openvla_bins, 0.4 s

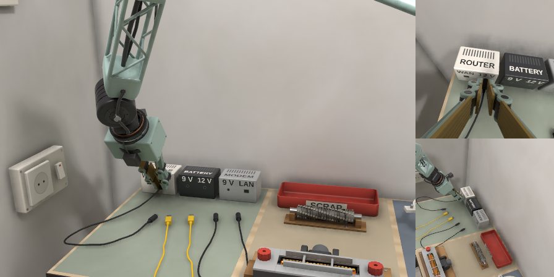R -131 117 1234, 20 58 79, 96 5 -29, 11. Camera 525, -4 -96 -29

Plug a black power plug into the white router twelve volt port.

130 126 135 128 128 128 0
